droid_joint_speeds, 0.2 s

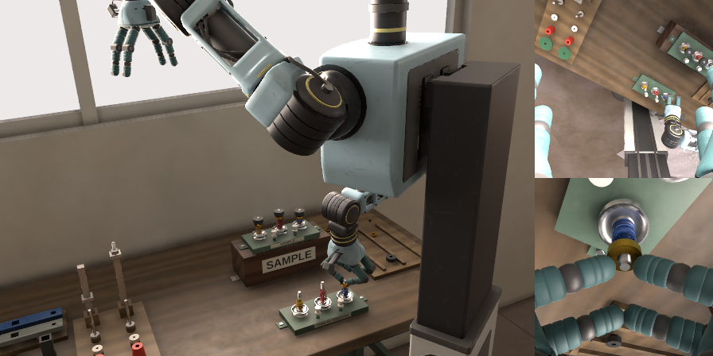R joints 8 31 -78 113 10 -97 78, 181 -113 62, 1 -23 -97, 100 0 1, 10, tips 19 -12 109, 19 13 109, -19 7 106, -19 -7 106. L joints 131 5 -128 43 -40 101 -62, 559 116 606, 0 0 -100, 0 -100 0, 112, tips 19 66 131, 19 -66 131, -19 -66 131, -19 66 131. Torso joints 832. Base. Camera -323 847 777, 57 -73 -37, -80 -59 -5

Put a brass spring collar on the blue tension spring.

[-0.01, -0.02, 0.00, -0.09, -0.02, 0.07, -0.01, 1.00, 0.000, -0.020, 0.010, 0.000, 0.025, 0.020, 0.000, 0.000, 0.000, 0.000, 0.000, 0.000, 0.00, 0.00, 0.00, 0.00, 0.00, 0.00, 0.00, 0.00, 0.000, 0.000, 0.000, 0.000, 0.000, 0.000, 0.000, 0.000, 0.000, 0.000, 0.000, 0.000, 0.000, 0.000, 0.000, 0.00]
